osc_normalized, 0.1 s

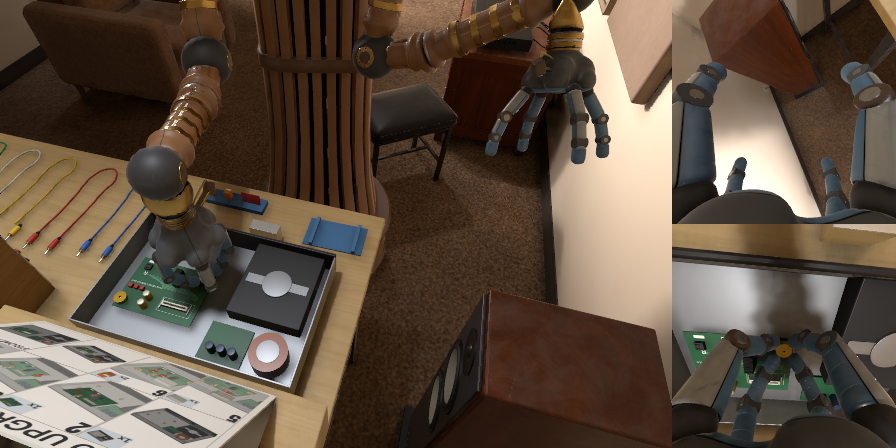R 700 -195 53, 0 0 -100, 83 56 0, 24, tips 0 -22 179, 22 0 179, 0 22 179, -22 0 179. L 502 489 229, 58 -1 -82, 0 -100 0, 195, tips 0 110 179, 110 0 179, 0 -110 179, -110 0 179. Base. Camera 1125 76 753, -63 -1 -78, -2 100 0

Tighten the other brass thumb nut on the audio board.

[0.000, 0.000, 0.000, 0.000, 0.000, 0.000, 0.93, 0.000, 0.000, 0.000, 0.000, 0.000, 0.000, 0.000, -0.007, 0.000, 0.000, 0.000, 0.000, 0.000, 0.000, 0.000, 0.000, 0.000, 0.000, -1.00, 0.000, 0.000, 0.000, 0.000, 0.000, 0.000, 0.000, 0.000, 0.000, 0.000, 0.000, 0.000, 0.000, 0.000, 0.000]
